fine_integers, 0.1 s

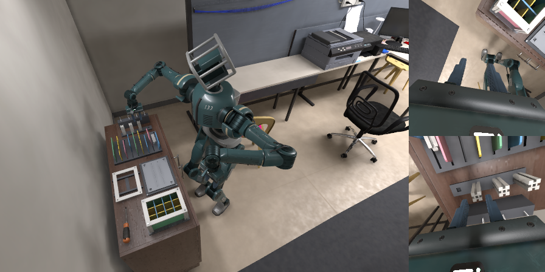R 319 -488 918, 0 0 -100, 94 -34 0, 36. L 349 330 1078, 0 0 -100, 0 -100 0, 44. Base. Camera 741 727 1975, -46 -52 -72, -75 67 -1
31920,-48787,91838,-25660,-18101,79,3600,34917,32973,107817,31399,9,32,4376,0,0,0

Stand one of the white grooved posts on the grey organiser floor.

31980,-48720,90938,-25644,-18090,-54,3600,34912,32973,107819,31395,3,15,4376,-1,-19,0
